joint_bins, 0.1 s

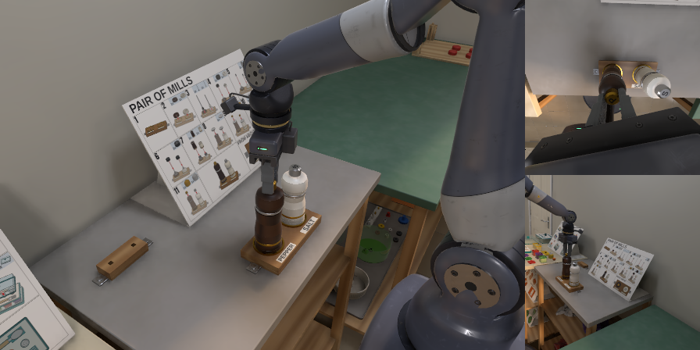R joints 7 19 99 0 63 154, 429 -47 184, -1 0 -100, 32 -95 0, 24. Torso joints 532. Base. Camera 95 489 648, 45 -68 -58, -83 -55 1

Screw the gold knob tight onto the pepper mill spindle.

128 128 128 128 128 138 0 128 128 128 128
